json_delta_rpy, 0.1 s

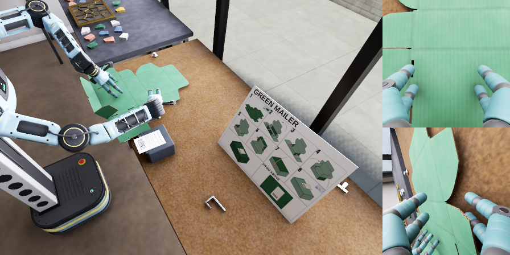R 646 -168 827, 29 73 -61, -23 -57 -79, 57, tips 19 -37 131, 19 36 131, -19 37 131, -19 -37 131. L 507 55 811, 44 0 -90, -1 -100 0, 96, tips 18 56 131, 19 -56 131, -19 -56 132, -19 57 131. Base. Camera 398 -933 1629, 31 53 -79, 86 -51 -1

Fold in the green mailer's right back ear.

{"right": {"position": {"x": 0.0, "y": 0.0, "z": 1.0}, "grip": 0.52}, "left": {"position": {"x": -0.1, "y": 1.4, "z": -0.4}}}
